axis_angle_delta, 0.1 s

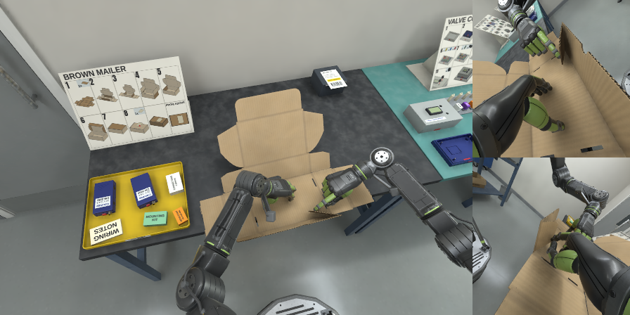R 476 -128 14, -7 34 -94, -17 92 34, 0, tips 33 78 95, 28 110 121, 6 40 64, -10 38 59, -22 37 55. L 512 42 17, 1 0 -100, -15 99 0, 79, tips 15 -2 125, 21 -96 126, 4 -96 125, -13 -97 122, -28 -97 106. Base. Camera 198 252 848, 53 -11 -84, -22 -97 -1

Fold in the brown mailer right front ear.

right position: 0.1 0.0 0.0; rotation: 0.20 0.65 -0.74 0.1; thumb: 0.0 0.0 0.1; index: 0.0 0.0 -0.1; middle: 0.0 0.0 0.0; ring: 0.0 0.0 0.0; little: 0.0 0.1 -0.1
left position: -0.2 0.3 -1.1; rotation: 0.68 0.73 0.00 0.8; gripper: 8.3; thumb: 0.0 0.4 -0.1; index: 0.0 0.0 0.0; middle: 0.0 0.0 0.1; ring: 0.0 0.0 0.0; little: 0.0 0.0 0.0
base: 0.0 0.0 0.0
